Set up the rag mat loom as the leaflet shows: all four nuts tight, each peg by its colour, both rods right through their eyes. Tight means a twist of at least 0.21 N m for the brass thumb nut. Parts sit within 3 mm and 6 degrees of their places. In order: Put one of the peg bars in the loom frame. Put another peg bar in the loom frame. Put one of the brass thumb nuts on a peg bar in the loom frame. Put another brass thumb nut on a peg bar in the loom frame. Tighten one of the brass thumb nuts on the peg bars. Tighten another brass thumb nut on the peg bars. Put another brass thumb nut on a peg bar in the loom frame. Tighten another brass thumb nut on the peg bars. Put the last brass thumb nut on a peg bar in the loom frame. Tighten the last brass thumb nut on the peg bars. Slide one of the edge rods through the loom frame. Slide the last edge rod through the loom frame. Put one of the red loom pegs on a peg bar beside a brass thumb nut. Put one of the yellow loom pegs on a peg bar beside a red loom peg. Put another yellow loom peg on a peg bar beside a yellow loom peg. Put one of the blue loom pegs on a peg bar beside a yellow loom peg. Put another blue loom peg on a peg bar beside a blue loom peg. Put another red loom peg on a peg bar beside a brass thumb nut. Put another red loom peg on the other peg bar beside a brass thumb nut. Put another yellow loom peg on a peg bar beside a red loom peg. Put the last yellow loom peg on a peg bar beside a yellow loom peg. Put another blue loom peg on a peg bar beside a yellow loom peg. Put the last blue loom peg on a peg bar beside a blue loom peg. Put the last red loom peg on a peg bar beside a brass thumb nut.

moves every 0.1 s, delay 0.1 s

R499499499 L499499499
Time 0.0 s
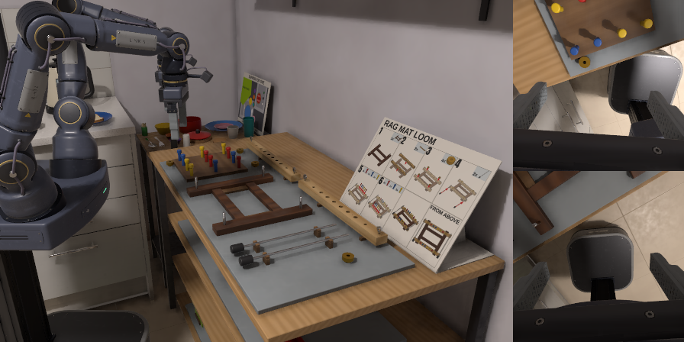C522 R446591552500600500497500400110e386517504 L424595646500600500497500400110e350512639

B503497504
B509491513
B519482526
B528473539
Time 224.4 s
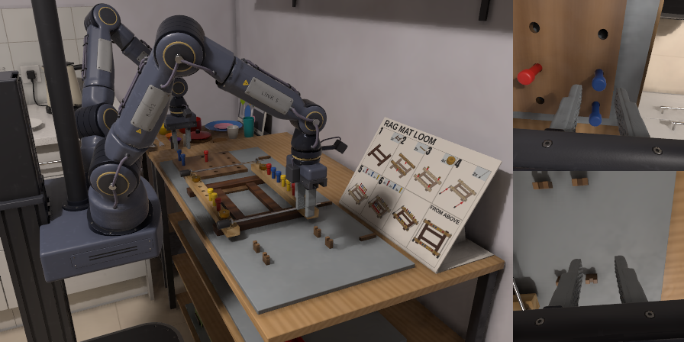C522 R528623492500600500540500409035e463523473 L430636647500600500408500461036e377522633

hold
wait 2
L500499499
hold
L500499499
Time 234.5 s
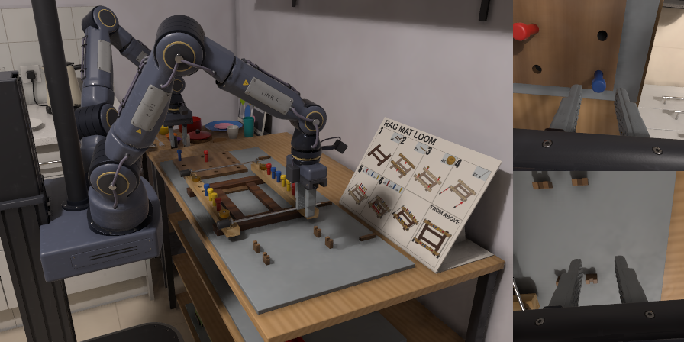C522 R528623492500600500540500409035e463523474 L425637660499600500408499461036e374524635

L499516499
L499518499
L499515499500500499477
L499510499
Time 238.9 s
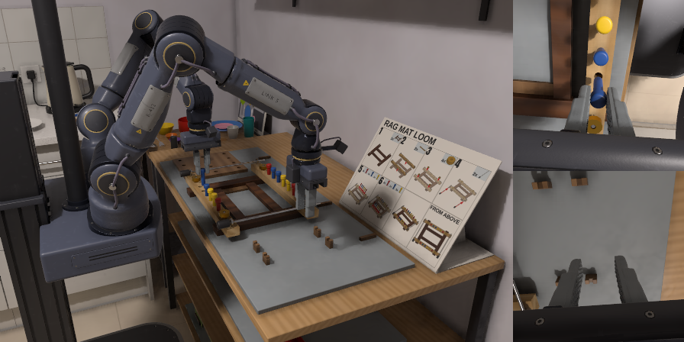C522 R528623492500600500540500409035e463523473 L458629571500600500408500460017e417527622

L498509501
L498511501
L498511501
L499511501
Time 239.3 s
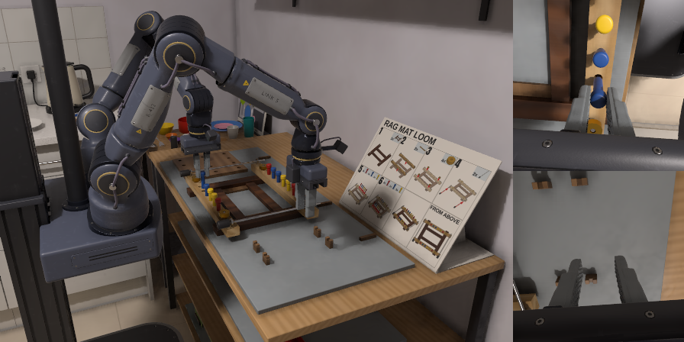C522 R528623492500600500540500409035e463523473 L458633571500600500408500460017e420529622

L499511500
L499511500
L499509500
L499505500
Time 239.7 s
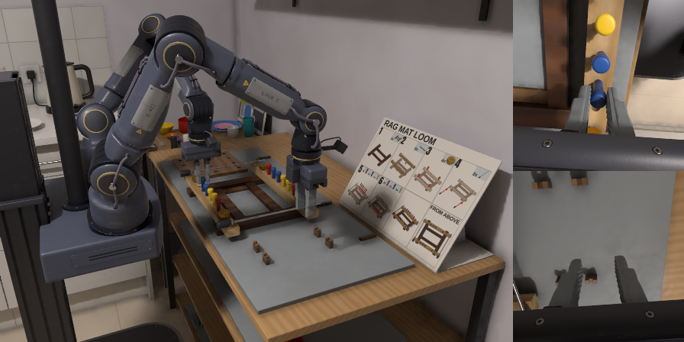C522 R528623492500600500540500409035e463523473 L458638571500600500408500461017e423531621

L498502500
hold
hold
L499500501500500500519
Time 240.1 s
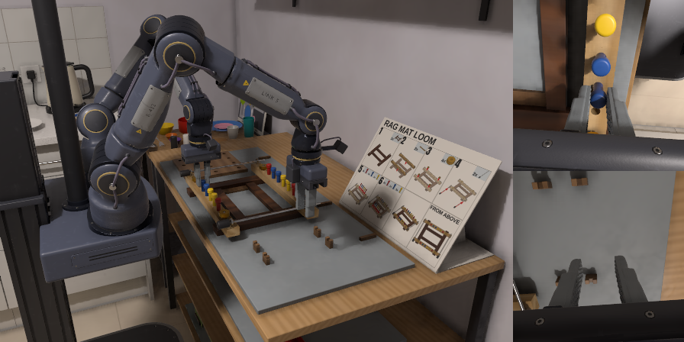C522 R528623492500600500540500409035e463523473 L458639571500600500408500460017e423531621

hold
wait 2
L499500500
hold
L499497500
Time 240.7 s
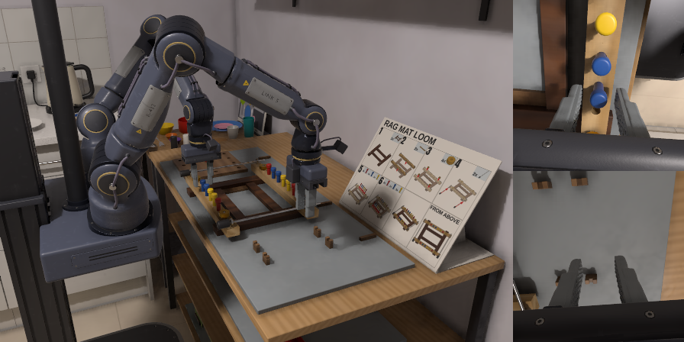C522 R528623492500600500540500409035e463523473 L458639571500600500408500460036e423531621

L499487502
L499478507
L497482527
L495493547
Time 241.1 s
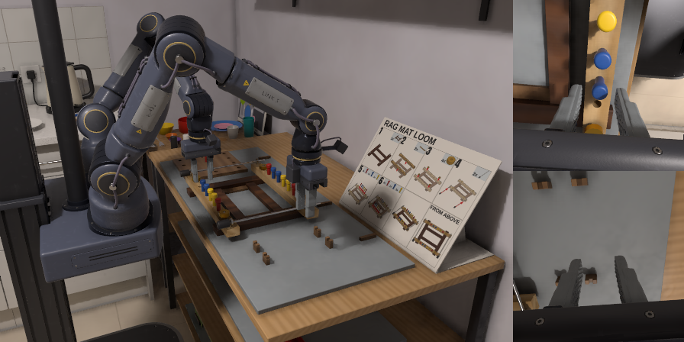C522 R528623492500600500540500409035e463523473 L458633574500600500408500461036e416528624

L493499559
L493502564e465501524
L493503564
L494504565
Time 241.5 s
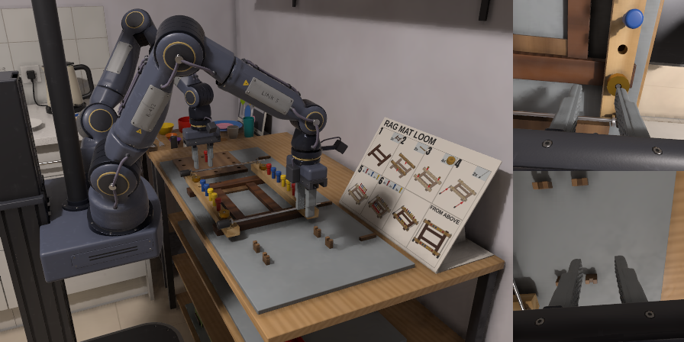C522 R528623492500600500540500409035e463523473 L456633599500600500408500460036e401527634

L494503565
L494503563
L494503563
L494504563
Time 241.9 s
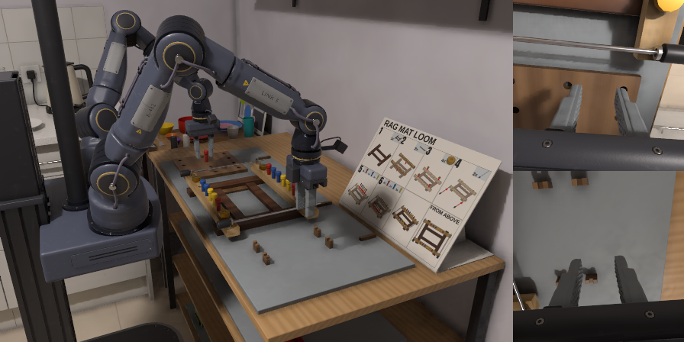C522 R528623492500600500540500409035e463523473 L454634627500600500408500460036e391529639

L494504559
L495503552e491512514
L495501540
L497501527
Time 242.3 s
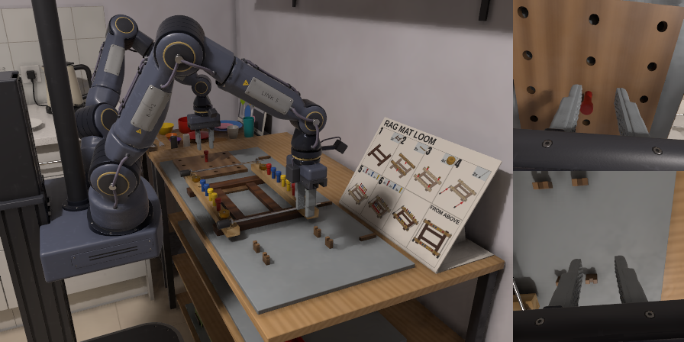C522 R528623492500600500540500409035e463523473 L452636651500600500408500460036e387533645

L498500513
hold
hold
hold
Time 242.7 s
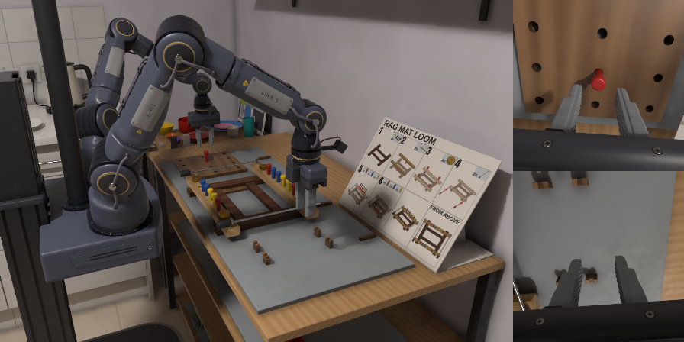C522 R528623492500600500540500409035e463523473 L451636656500600500408500460036e387534646

hold
L500499499
L500499498
hold
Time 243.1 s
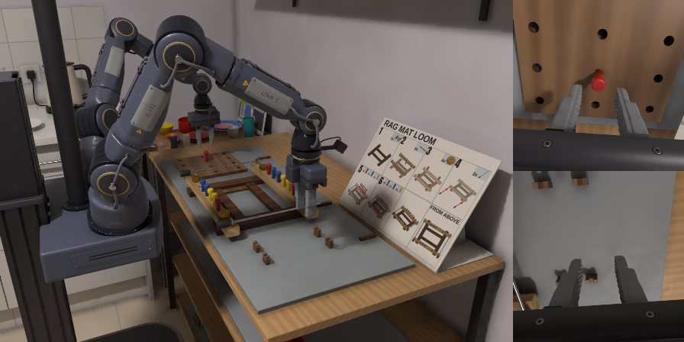C522 R528623492500600500540500409035e463523473 L451636656500600500408500460036e387534646

hold
hold
L499508499
L499516499
L499519499
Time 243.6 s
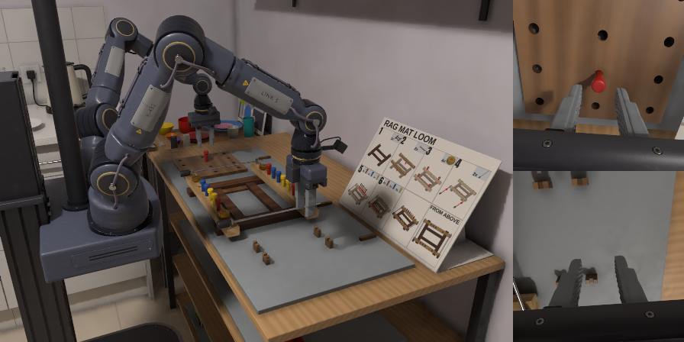C522 R528623492500600500540500409035e463523473 L451639656500600500408500460036e388536647

L500516500500500500477
L499510499
L499505500
hold
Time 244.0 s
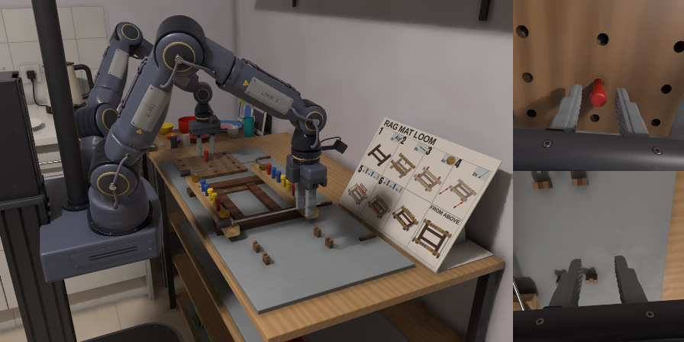C522 R528623492500600500540500409035e463523473 L451645656500600500408500461032e390538648

hold
hold
hold
hold
L499489499
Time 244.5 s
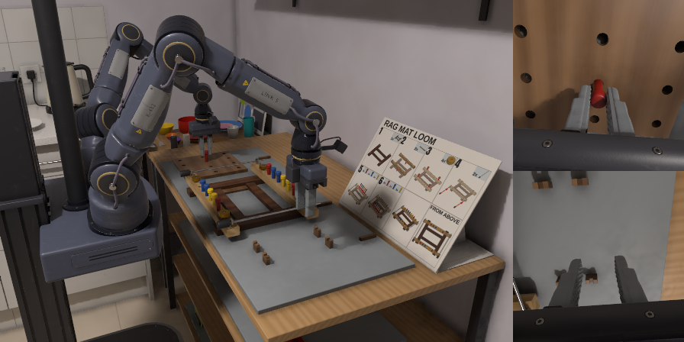C522 R528623492500600500540500409035e463523473 L451645656500600500408500461017e390538649

L500476499
L500463495
L500458488
L500466470
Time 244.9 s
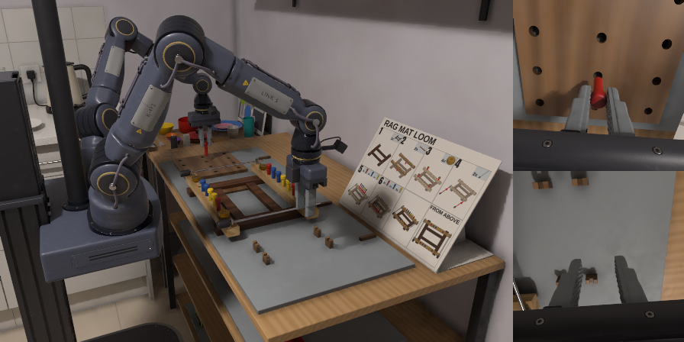C522 R528623492500600500540500409035e463523473 L451632654500600500408500460017e386531643

L502477453
L502490445
L502496442e506493491
L502499441
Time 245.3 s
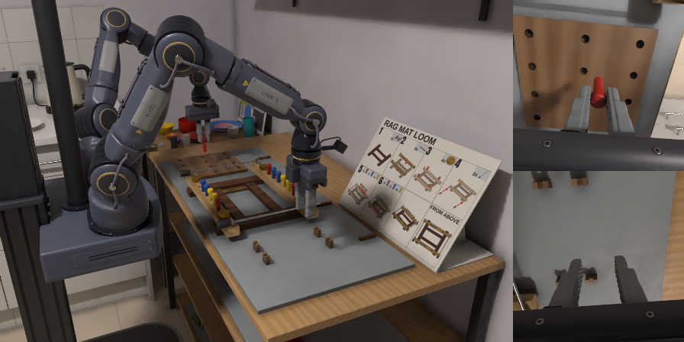C522 R528623492500600500540500409035e463523473 L452625631500600501408500461017e386525636

L502500441
L502500440
L502500442
L502500442
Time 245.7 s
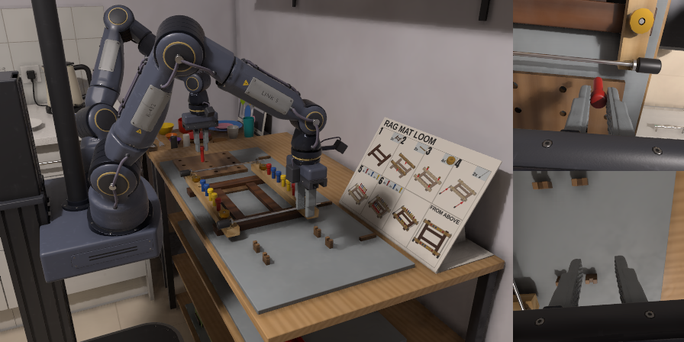C522 R528623492500600500540500409035e463523473 L453626606500600501408500460017e393524632

L502500442
L502500446
L501503454
L501507468
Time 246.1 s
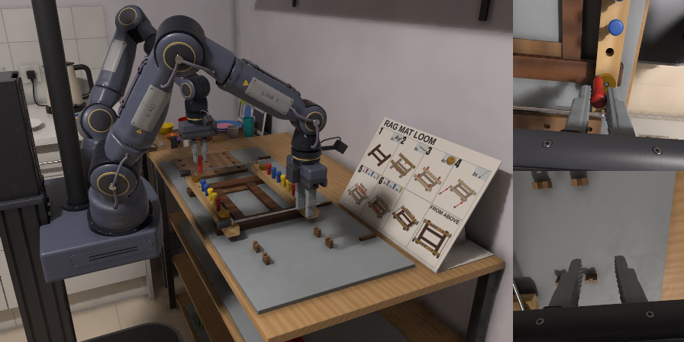C522 R528623492500600500540500409035e463523473 L454626583500600501408500460017e406524627

L501509483e518507499
L500507494
hold
hold
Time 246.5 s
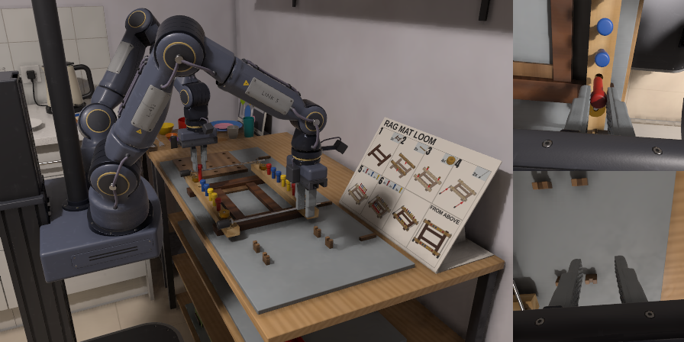C522 R528623492500600500540500409035e463523473 L455629579500600500408500460017e411526626

hold
L499499500
hold
L499499501
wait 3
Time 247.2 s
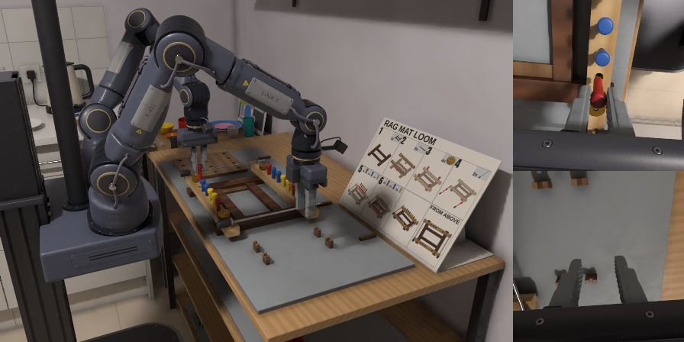C522 R528623492500600500540500409035e463523473 L455629579500600500408500460017e411526626

L497504501
L497509501
L497512501
L499511501
L499511501
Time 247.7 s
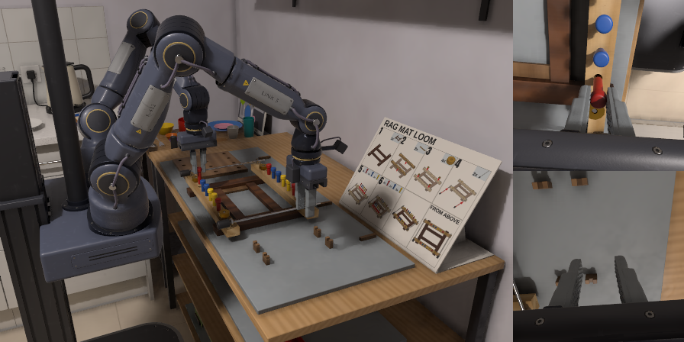C522 R528623492500600500540500409035e463523473 L454633579500600500408500460017e413528627

L499511500
L498511500
L499510500
L499506500
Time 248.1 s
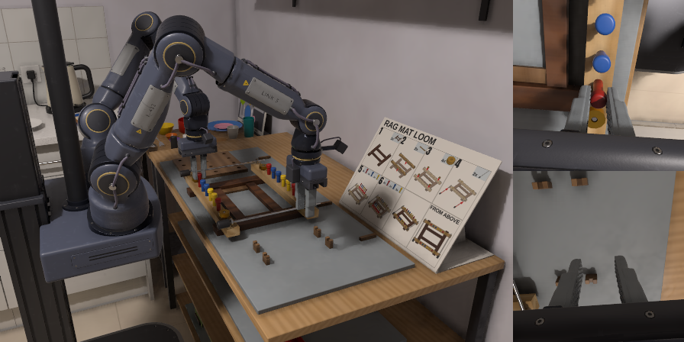C522 R528623492500600500540500409035e463523473 L454638580500600500408500461017e416530626

hold
hold
L499500500500500500519
hold
hold
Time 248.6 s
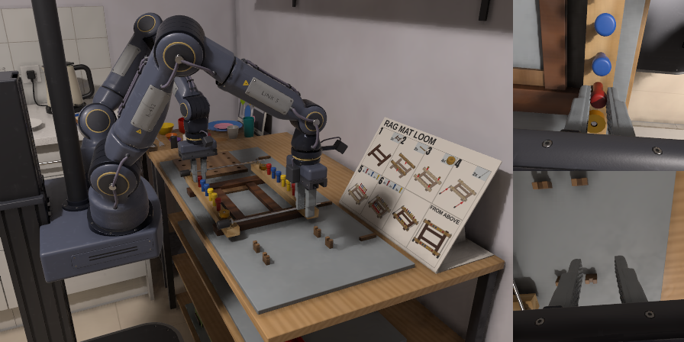C522 R528623492500600500540500409035e463523473 L454639579500600500408500461017e417530626

hold
hold
hold
L499494500
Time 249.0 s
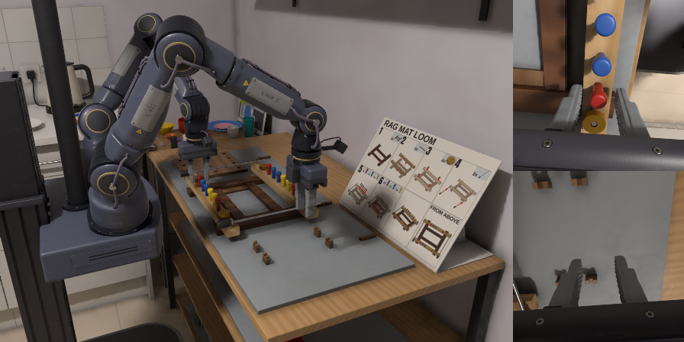C522 R528623492500600500540500409035e463523473 L454639579500600500408500461036e417530626

L499485501
L500475508
L501469519
L502466529
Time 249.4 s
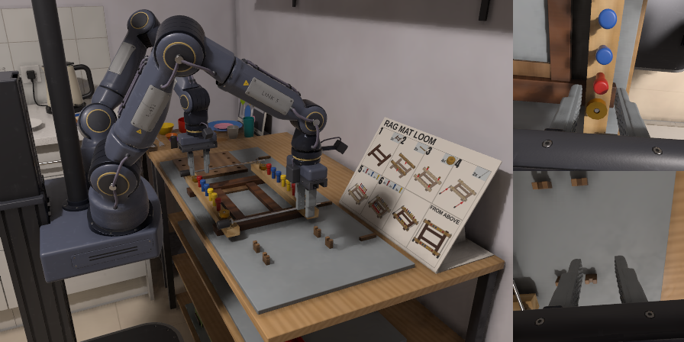C522 R528623492500600500540500409035e463523473 L454630583500600500408500461036e408526628

L502466538
L502468540
L502471537
L502477529500500500500
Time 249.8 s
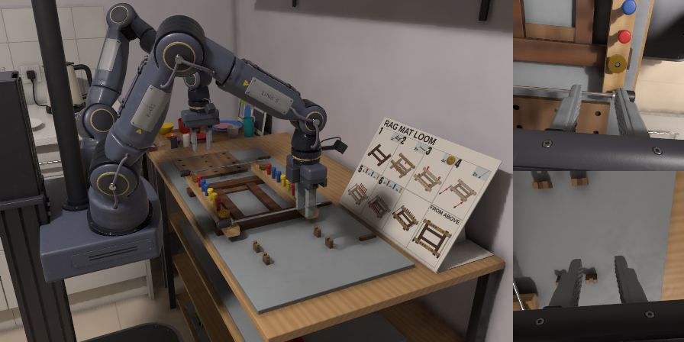C522 R528623492500600500540500409035e463523473 L456616599500600500408500461036e393521629

L501485520
L501491512
L500496505
hold
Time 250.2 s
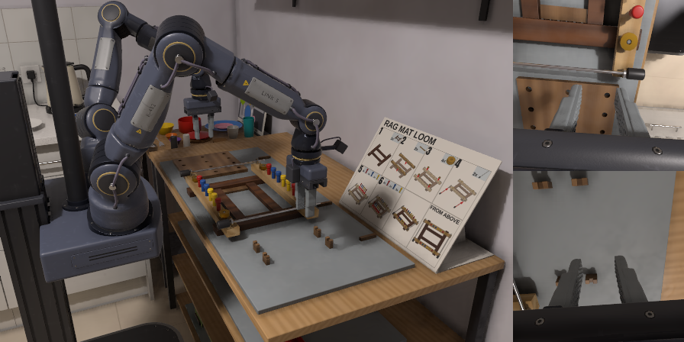C522 R528623492500600500540500409035e463523473 L457611605500600500408500461036e389521629

hold
hold
hold
hold
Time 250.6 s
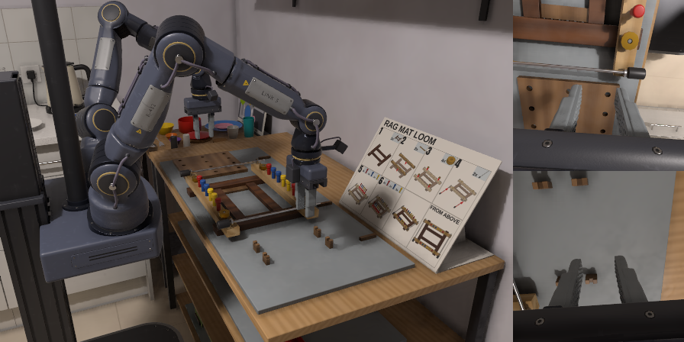C522 R528623492500600500540500409035e463523473 L457611605500600500408500461036e389521629

hold
hold
hold
hold
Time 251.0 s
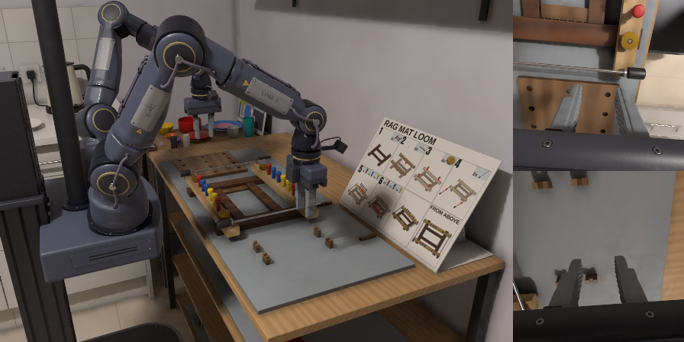C522 R528623492500600500540500409035e463523473 L457612605500600500408500461036e389521629

done
